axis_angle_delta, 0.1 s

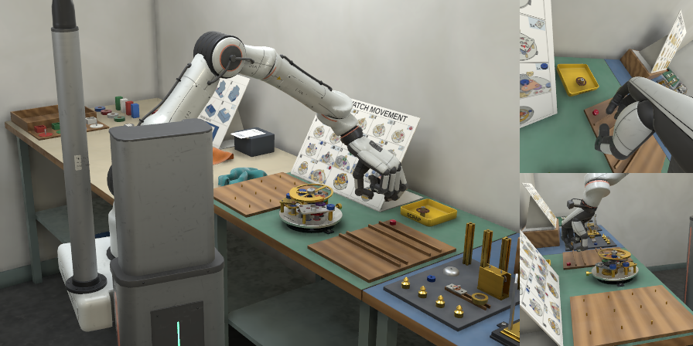R 122 -690 79, 0 1 -100, -68 -73 -1, 14, tips 25 42 154, 24 92 156, 9 62 105, -14 57 94, -30 55 84. Base. Camera -1591 372 872, 87 -36 -34, -38 -92 0

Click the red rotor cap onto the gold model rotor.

position: -1.5 -2.5 -1.9; rotation: -0.05 0.08 -1.00 9.4; gripper: 1.4; thumb: 0.0 0.0 0.0; index: 0.0 0.0 0.0; middle: 0.0 0.0 0.0; ring: 0.0 0.0 0.0; little: 0.0 0.0 0.0
